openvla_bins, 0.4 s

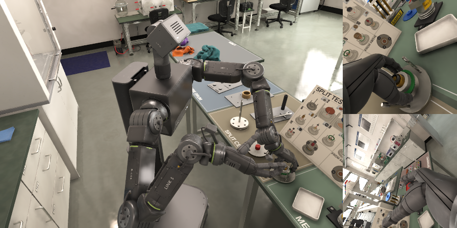R 252 95 578, 91 -34 25, 42 72 -56, 81, tips 13 -10 103, 18 89 104, 3 90 105, -11 90 102, -24 88 86. L 488 240 967, 8 79 60, -97 -6 21, 50, tips 12 -7 104, 20 -70 105, 6 -70 105, -9 -36 47, -19 -35 43. Base. Camera 852, -8 -79 -60

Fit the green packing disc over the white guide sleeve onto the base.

128 128 128 128 128 128 255 128 128 128 128 128 128 128 128 128 128 128 128 128 128 128 128 128 127 128 128 128 112 129 128 129 128 128 128 128 128 128 128 128 128 128 128 128 128 128 128
